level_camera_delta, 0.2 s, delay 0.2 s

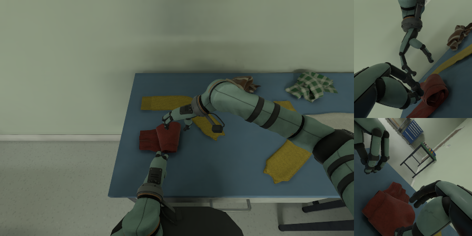R -2 479 297, -17 99 1, -98 -17 7, 50, tips 13 8 104, 18 70 105, 3 70 106. L -43 500 190, 6 79 62, -8 62 -78, 0, tips 11 -40 102, 21 -40 103, 2 -41 106. Base. Head 0 48. Camera 1366, 0 82 58, 100 0 0

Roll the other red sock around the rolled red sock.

R499505499500499506502t500500500i500500500m500502500 L493499500500500500501t497503501i499501500m500499500 B500500500
